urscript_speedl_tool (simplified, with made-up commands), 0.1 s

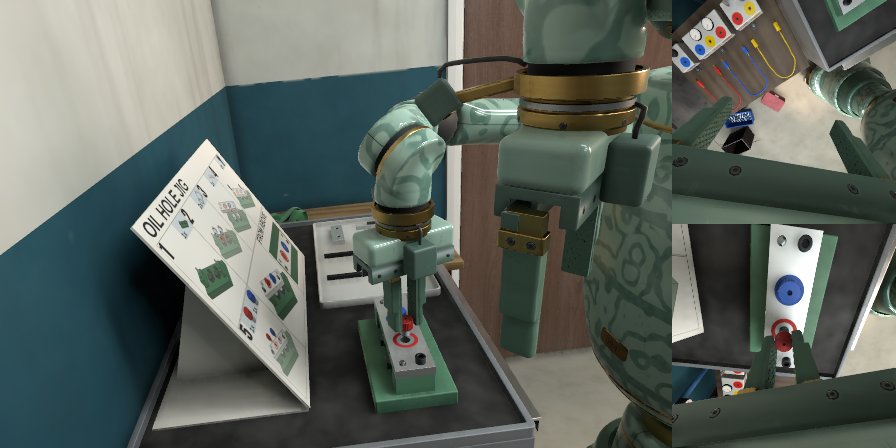R 57 336 489, -1 100 0, 91 1 42, 18. L 138 184 285, -1 100 0, 65 0 76, 110. Base. Camera 1388, -3 39 92, 100 9 0

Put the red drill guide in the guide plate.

right: speedl(in_tool([0.002, 0.001, 0.037, 0.00, 0.00, 0.00]), a=5)
right: rq_move(235)
left: speedl(in_tool([0.000, 0.000, 0.000, 0.00, 0.00, 0.00]), a=5)
left: rq_move(0)
set_base([0.000, 0.000, 0.00])
